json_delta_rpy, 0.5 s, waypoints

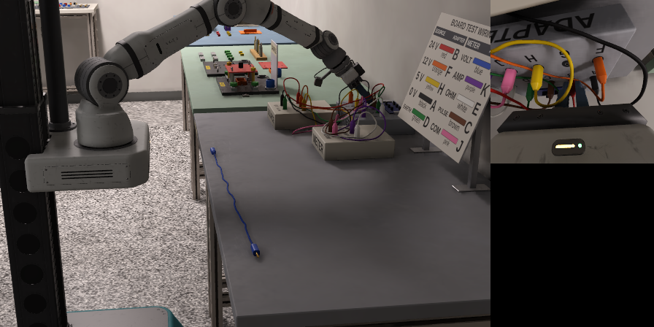R 853 285 73, 64 -5 -76, 9 100 1, 11. Base. Camera 218 -1826 590, 11 94 -32, 99 -12 -1

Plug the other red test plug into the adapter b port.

{"arm": {"position": {"x": 0.3, "y": 0.1, "z": -0.3}, "rotation": {"roll": 0.0, "pitch": 0.3, "yaw": 0.0}, "grip": 0.24}}
